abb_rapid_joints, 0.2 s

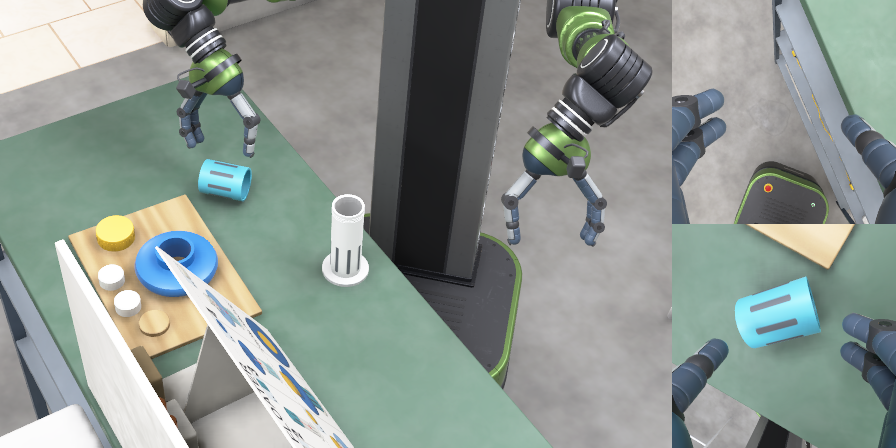R joints 35 -14 116 54 -103 77, 399 -294 990, 29 11 -95, -23 -96 -18, 84, tips 0 -51 145, 12 50 146, -12 50 146. L joints 9 -2 118 36 -85 95, 547 236 1071, 45 13 -88, 29 -96 0, 86, tips 0 52 145, 12 -51 147, -12 -51 147. Torso joints 782. Base. Camera 1631 163 2145, -68 -15 -72, -23 97 3
T_ROB_R: MoveAbsJ [34.9,-13.8,116.5,53.8,-103.4,77.3], vmax, fine, tool0;
T_ROB_R: g_MoveTo 84.1;
T_ROB_R: Set_thumb [0.0,-51.0,145.3];
T_ROB_R: Set_index [11.5,50.2,146.4];
T_ROB_R: Set_middle [-11.5,50.2,146.5];
T_ROB_L: MoveAbsJ [8.7,-1.7,118.5,36.1,-84.6,95.0], vmax, fine, tool0;
T_ROB_L: g_MoveTo 86.5;
T_ROB_L: Set_thumb [0.0,52.3,145.4];
T_ROB_L: Set_index [11.5,-51.3,146.6];
T_ROB_L: Set_middle [-11.5,-51.3,146.6];
Set_torso [782.5];
Set_base [0.0,0.0,0.0];

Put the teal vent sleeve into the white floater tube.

T_ROB_R: MoveAbsJ [37.4,-9.0,112.4,57.8,-104.0,94.2], vmax, fine, tool0;
T_ROB_R: g_MoveTo 87.2;
T_ROB_R: Set_thumb [0.0,-52.8,145.2];
T_ROB_R: Set_index [11.5,51.8,146.3];
T_ROB_R: Set_middle [-11.5,51.9,146.3];
T_ROB_L: MoveAbsJ [8.7,-1.8,118.6,36.1,-84.6,95.0], vmax, fine, tool0;
T_ROB_L: g_MoveTo 86.2;
T_ROB_L: Set_thumb [0.0,52.6,144.9];
T_ROB_L: Set_index [11.5,-50.9,146.7];
T_ROB_L: Set_middle [-11.5,-50.9,146.7];
